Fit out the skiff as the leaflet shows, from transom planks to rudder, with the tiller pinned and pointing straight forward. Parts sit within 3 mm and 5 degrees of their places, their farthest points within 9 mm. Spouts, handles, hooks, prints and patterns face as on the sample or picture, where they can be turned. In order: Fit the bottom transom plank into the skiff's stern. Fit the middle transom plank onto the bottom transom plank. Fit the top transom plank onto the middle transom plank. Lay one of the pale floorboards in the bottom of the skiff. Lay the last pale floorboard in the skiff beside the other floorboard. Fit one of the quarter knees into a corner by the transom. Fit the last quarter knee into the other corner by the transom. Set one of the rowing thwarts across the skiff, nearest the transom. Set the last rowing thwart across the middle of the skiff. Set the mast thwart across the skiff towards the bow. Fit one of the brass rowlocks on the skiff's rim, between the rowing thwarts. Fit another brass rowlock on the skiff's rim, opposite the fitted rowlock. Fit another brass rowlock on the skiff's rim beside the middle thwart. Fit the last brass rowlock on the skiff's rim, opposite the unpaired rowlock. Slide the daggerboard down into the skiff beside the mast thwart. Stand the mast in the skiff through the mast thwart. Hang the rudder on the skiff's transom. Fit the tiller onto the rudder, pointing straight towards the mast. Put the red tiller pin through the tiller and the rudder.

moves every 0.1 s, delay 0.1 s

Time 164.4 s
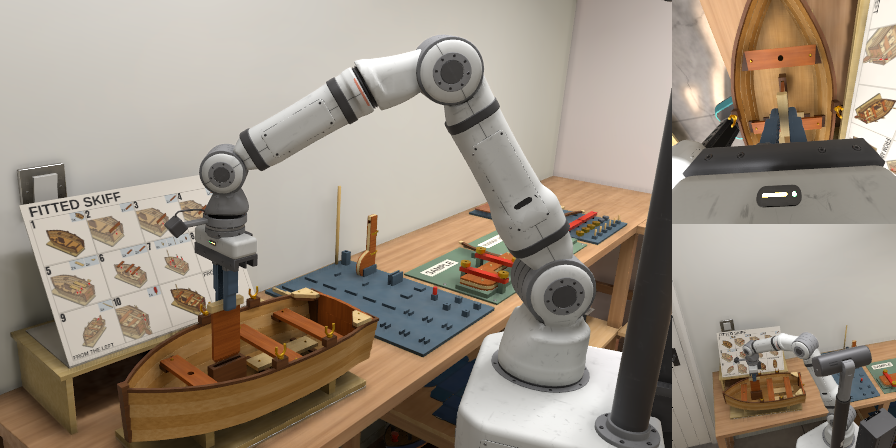C518 R460622501499600500430500571012e545523504

hold
R500500500
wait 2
R501501500
R501503500
R501505500
R500506500
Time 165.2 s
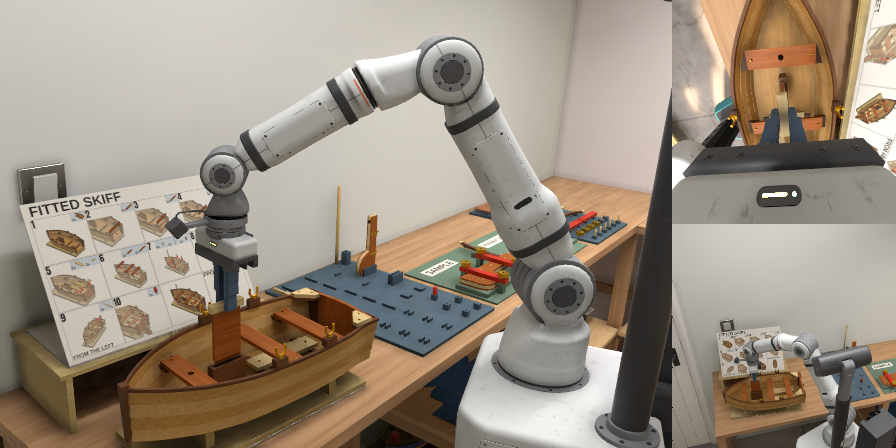C518 R461623501499600500430500571012e544524504

R500506500
R500505500
hold
hold
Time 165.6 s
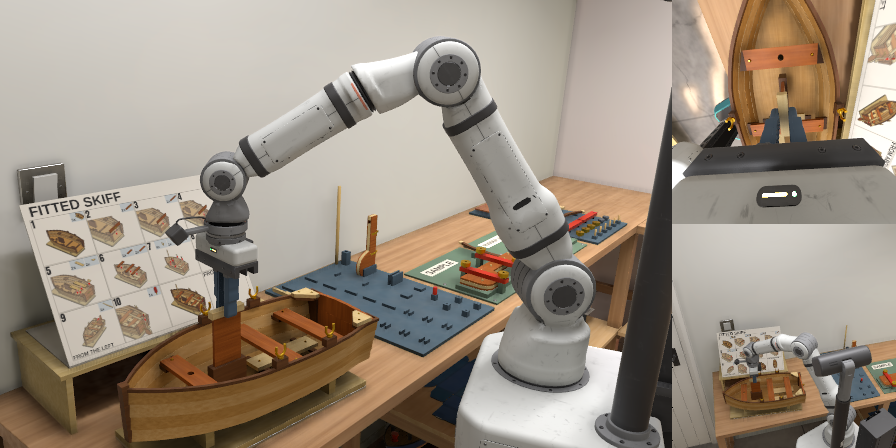C518 R461625501500600500430500571012e543524504

hold
R501509500
R501519500
R500524500
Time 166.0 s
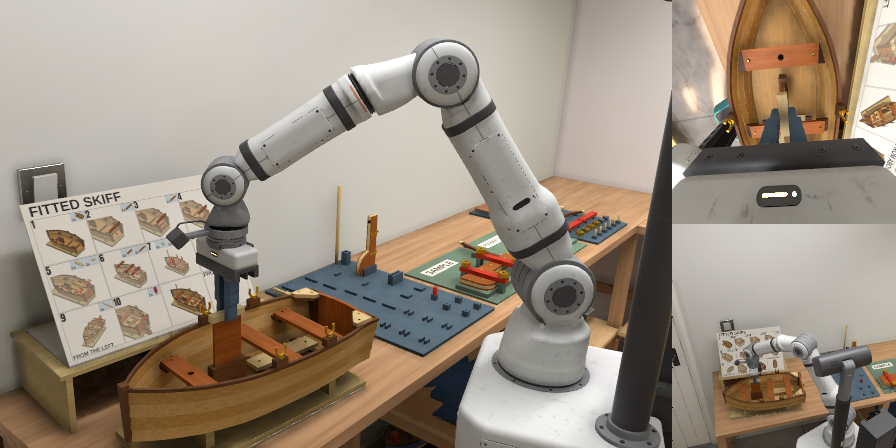C518 R461628501499600500429500571012e543525504

R500523500
R500523500
R501523500
R501523500
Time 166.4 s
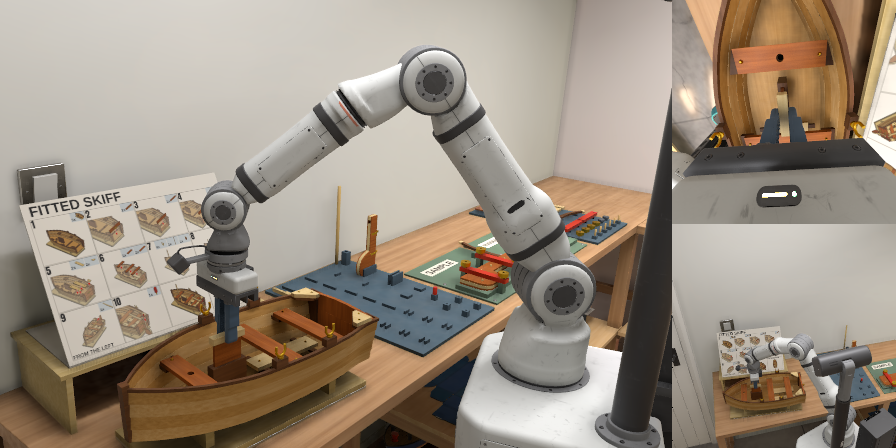C518 R461638501500600500429500571012e538527504

R500521500
R500517500
R500512500
hold
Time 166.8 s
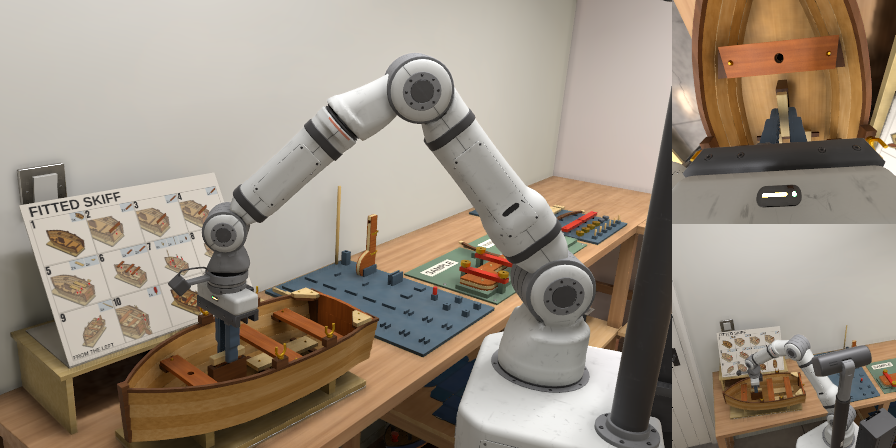C518 R460647501500600500429500571012e534531504

R501501500
hold
hold
R500501500500500500517
hold
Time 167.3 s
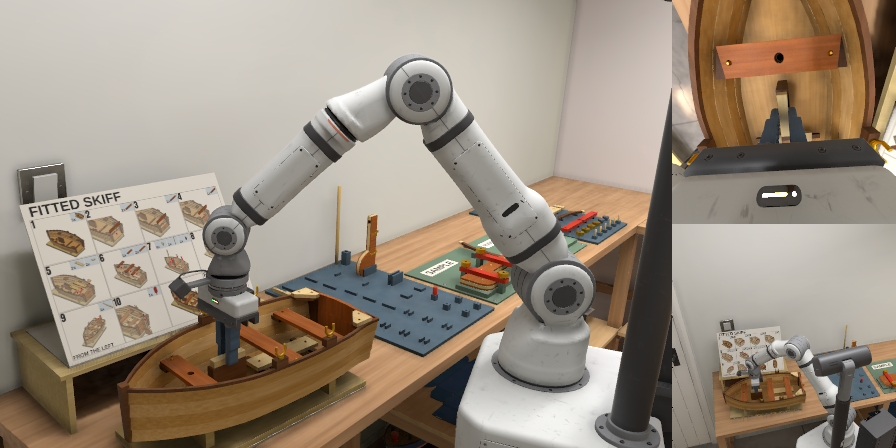C518 R461647501499600500429500571012e534531504

hold
R500500500
hold
hold
R500491500
